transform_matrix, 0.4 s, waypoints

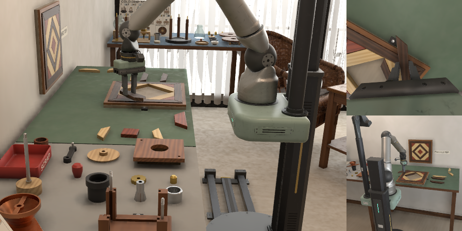R 519 4 61, 0 1 -100, 81 58 1, 24. Base. Camera 370 1724 569, -1 -94 -33, -100 0 3
matrix: -0.584 0.812 0.005 0.519 0.812 0.584 0.007 0.004 0.003 0.008 -1.000 0.061; gripper: 0.024
base: 0.000 0.000 0.000

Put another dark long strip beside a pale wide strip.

matrix: -0.685 0.729 0.003 0.437 0.729 0.685 0.003 -0.133 0.000 0.004 -1.000 0.055; gripper: 0.000
